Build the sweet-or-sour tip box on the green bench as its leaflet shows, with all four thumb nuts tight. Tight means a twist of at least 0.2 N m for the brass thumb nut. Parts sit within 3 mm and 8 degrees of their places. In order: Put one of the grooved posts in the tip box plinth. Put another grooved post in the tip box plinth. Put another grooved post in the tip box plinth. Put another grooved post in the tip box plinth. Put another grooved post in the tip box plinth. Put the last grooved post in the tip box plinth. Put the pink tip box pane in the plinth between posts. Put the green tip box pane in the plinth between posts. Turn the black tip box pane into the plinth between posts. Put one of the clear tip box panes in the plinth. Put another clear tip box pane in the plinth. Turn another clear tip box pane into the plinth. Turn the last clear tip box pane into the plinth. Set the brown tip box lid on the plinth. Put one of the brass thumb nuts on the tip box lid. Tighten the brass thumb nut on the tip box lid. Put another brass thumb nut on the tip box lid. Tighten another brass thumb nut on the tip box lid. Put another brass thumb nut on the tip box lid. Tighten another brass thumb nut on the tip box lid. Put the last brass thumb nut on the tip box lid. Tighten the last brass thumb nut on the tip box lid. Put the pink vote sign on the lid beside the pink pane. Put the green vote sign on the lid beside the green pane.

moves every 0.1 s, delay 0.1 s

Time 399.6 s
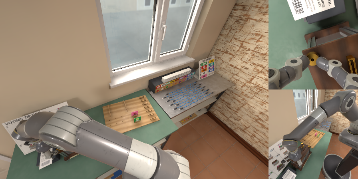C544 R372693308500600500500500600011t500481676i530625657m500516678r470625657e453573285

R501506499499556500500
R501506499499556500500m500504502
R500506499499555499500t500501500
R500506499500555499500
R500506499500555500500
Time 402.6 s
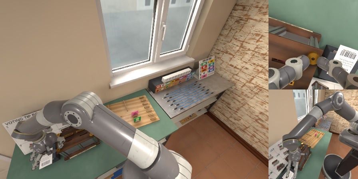C544 R372692308500600500434500425012t500481676i530625657m500517678r470625657e459575303

R500500500500450500500
R500500500500451500500
R500500501500451500500
R500500500500450500500e506514522
R501500500500453500500e508522532
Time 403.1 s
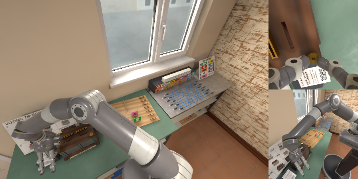C544 R372692308500600499525499403012t500481676i530625657m500517678r470625657e460578309

R500500502500472501500
Re502505507
hold
hold
hold
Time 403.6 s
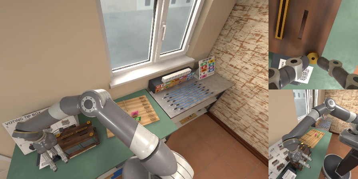C544 R372693308500600500565500424012t500481676i530625657m500517678r470625657e462584318

hold
hold
R501499500
hold
hold
hold
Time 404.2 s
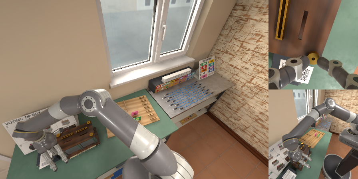C544 R372692308499600499565500424012t500481676i530625657m500517678r470625657e463584318

R500505500
R501509500500503500500
R501507500500521500500e494493487
R500505500500540499500e492487478
R500504500500549499500t500501500
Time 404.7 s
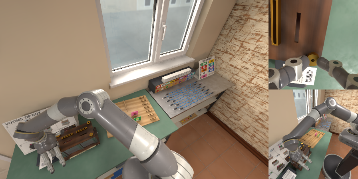C544 R372694308499600499546500411012t500481676i530625657m500516677r470625657e461583316

R500504501500551500500
R500504501500550500500m500501502
R500504501500550499500
R500505501500550499500
R501505501500550500500
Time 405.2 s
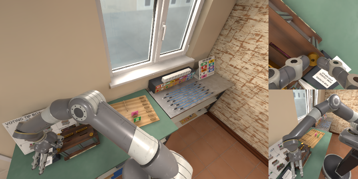C544 R372694308500600499453499412012t500481676i530625657m500517678r470625657e459578309

R501505501500551500500m500500501
R501505501500552499500
R500505502500552499500
R500505503501552499500
R501505503500553499500m500500501
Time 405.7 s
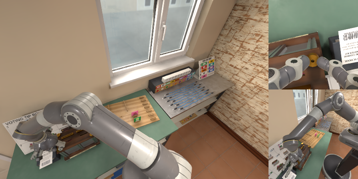C544 R372694308499600499400499490013t500481676i530625657m500517678r470625657e458575303

R502504501500553500500
R502504500500553500500
R500504498500552499500t500501499m500497499
R499503498500552499500m500496499
R500503499500553500500m500495499
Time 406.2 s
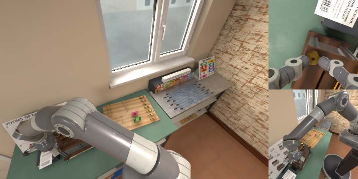C544 R372694308500600500439500579016t500481676i530625657m500520679r470625657e455574295

R501503500500553500500
R500503499500552500500t500502500m500494498
R499502499502539500500m500494498
R499500499504517500500
R500500499504504500500m500493497
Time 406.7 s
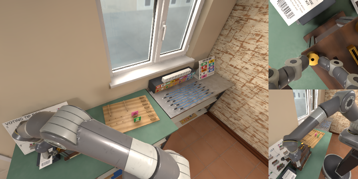C544 R372694308500600501520499598015t500480676i530625657m500519679r470625657e453573287

R500500499t500502500
Rt500503500
hold
Rt500503500
Rt500506500m500500501
R500502500m500501501
R500502500t500506499
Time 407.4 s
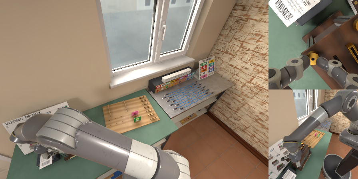C544 R372693308500600504521496598009t500483677i530625657m500516678r470625657e453572284

Rt500507499
Rt500503499m500498500
Rt500511495i500496503m500485494r500496503
Rt500519491i500493506m500472487r500493506
Rt500523488i500493506m500464481r500493506
R500505500500509499500i500492506m500465481r500492506
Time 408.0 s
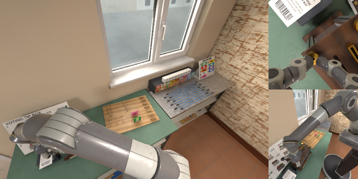C544 R372693308500600504521496598004t500488675i530620661m500515678r470620661e453572284

R500507501500523499500i500492506r500492506
R500508501500532500500i500492506r500492506
R501509501500534500500i500492505r500492505
R500509501500534499500i500492505r500492505e495508494
R500509501500535499500i500492505r500492505e495508494
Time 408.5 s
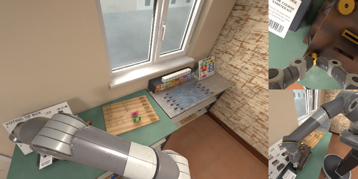C544 R371693308502600503564497577004t500488675i530608670m500515678r470608669e451574281

R501508501500535499500i500492505r500492505e495508493
R501508501500535499500
R500508501500526499500
R500508502501512499500
hold
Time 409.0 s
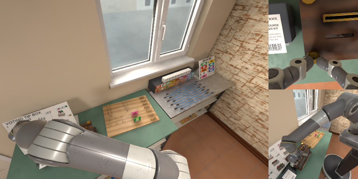C544 R371693308504600501594496533004t500489675i530599675m500516678r470599675e449576278

R501508503
R501508503500502500500
R501508503500510500500
R501508503500523499500
R501508502500522499500
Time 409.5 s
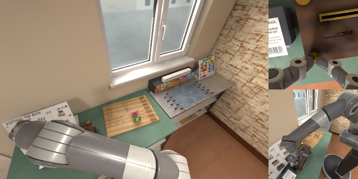C544 R371693308503600500597497522003t500489675i530599675m500515678r470599675e449576277

R501508501501511499500
hold
hold
Rt500520490i500501499m500467482r500500499
Rt500512494i500508495m500476488r500508495
Rt500498499i500518488m500494496r500515491
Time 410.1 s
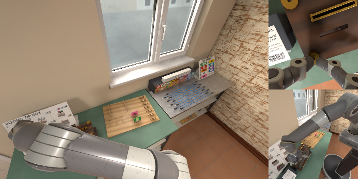C544 R371693308504600500600496509002t500489675i530599675m500515678r470599675e449577275

Rt500489501i500518488m500505500r500519488
Rt500487501i500516489m500507500r500516489
Rt500485502i500511491m500508501r500511491
Rt500484504i500507494m500508502r500507493
Rt500483505m500502501r500505496
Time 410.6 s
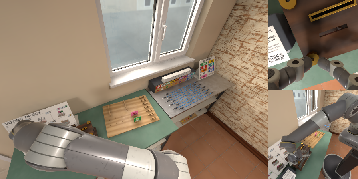C544 R372694308504600500600496508010t500486672i530621660m500520677r470621661e449577275

R500503501t500486504
R501493501t500495502m500498500
R501484500t500503500
R500482499t500507499
R500484500
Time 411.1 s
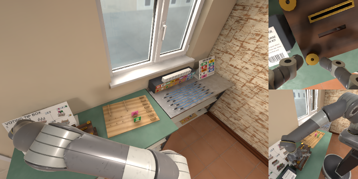C544 R372692308504600501600496507028t500470677i530624657m500521678r470625657e450575275

R500490500
hold
hold
hold
hold
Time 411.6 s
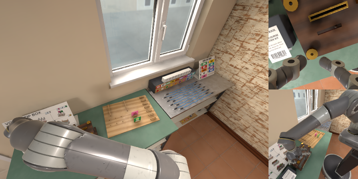C544 R372687308504600501600496507022t500476676i530624657m500521678r470625657e451573275

Rm500501500r500499501
Rt500489504i500495504m500512503r500494505
Rt500466507i500484512m500535506r500483513
Rt500448504i500473518m500548504r500476517
Rt500444497i500472516m500551499r500474515
Rt500460494i500480510m500540493r500479510
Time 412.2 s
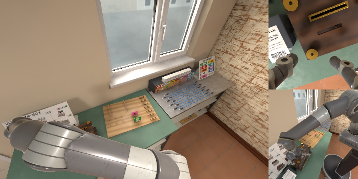C544 R372687308504600500600496507077t500450683i530611668m500551684r470611668e451573275

Ri500490505m500524494r500488505
Rt500488496
Rt500491497
R502500501t500500498i500494500m500495499r500493500
R508498506t500510499i500487500m500488500r500487500
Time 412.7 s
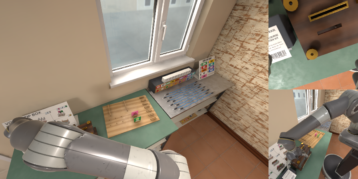C544 R372687308504600500600496507152t500409677i530591678m500590678r470591678e451573275

R516497511m500488500r500488500
R524497517t500510500i500489500m500489500r500488500
R529499521t500508500i500489500m500489500r500488500
R531499523t500507500i500489500m500489500r500488500
R532500524t500506500i500489500m500489500r500488500
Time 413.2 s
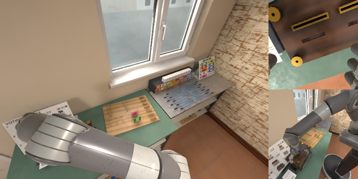C544 R382686315504600500600496507129t500421676i530574679m500573678r470573678e455567277

R533500524t500507499i500489500m500489500r500488500
R533500523500498500500t500508499i500489500m500489500r500488500
R532500523500494500500t500509499i500489500m500489500r500488500
R532500523500490499500t500509500i500489500m500488500r500488500
R532501523500488499500t500510500i500489500m500488500r500488500
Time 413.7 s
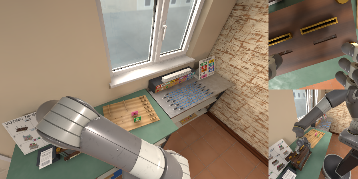C544 R400687328503600501599497512101t500432676i530557678m500557678r470554678e463558284

R532501524500487499500t500511500i500488500m500488500r500488500
R533501524500486499500t500511500i500488500m500488500r500488500
R533500523500485499500t500511500i500488500m500488500r500488500
R533501523500485499500t500511500i500488500m500488500r500488500
R532501523500484499500t500512500i500487500m500487500r500488500
